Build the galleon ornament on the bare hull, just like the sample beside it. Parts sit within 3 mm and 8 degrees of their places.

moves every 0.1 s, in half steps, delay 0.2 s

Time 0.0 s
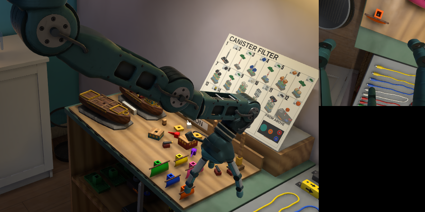C528 R552690504500600500589500546148t500416653i573542653m427542653e515607483

hold
B499500504
B495500515
B490500530
R496498501 B485499546
B481499559
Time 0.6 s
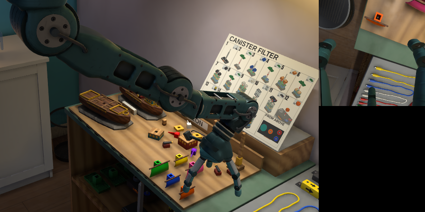C528 R550691507500600500588500548148t500416653i573542653m427542653e514607483

R494498502 B478499568
B476498574
R500500500 B475498578
R500500500 B475498578
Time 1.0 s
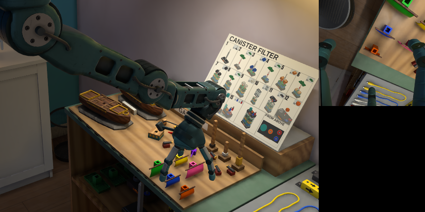C528 R526690523500600500577500564148t500416653i573542653m427542653e494607494

B477498571
B478498566
B481499556
B486499544
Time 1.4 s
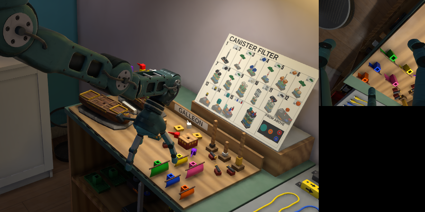C528 R501690534500600500563500578148t500416653i573542653m427542653e478608499

B491499530
R506502501 B496500515
B505500510
B519500520
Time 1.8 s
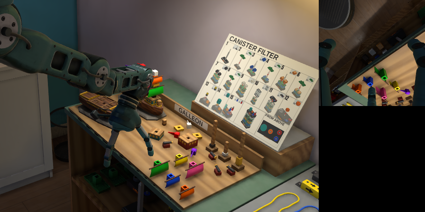C528 R485690538500600500554500584148t500416653i573542653m427542653e464608501

B535501538
B548502555
R500506510 B557503565
B561504569
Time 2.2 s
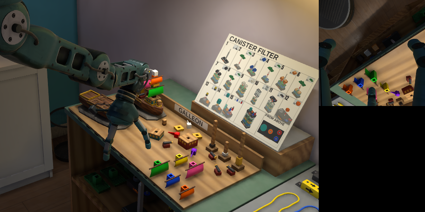C528 R481690554500600501546499589148t500416653i573542653m427542653e463607515

B560504567
B554503559
B543502547
B528501532
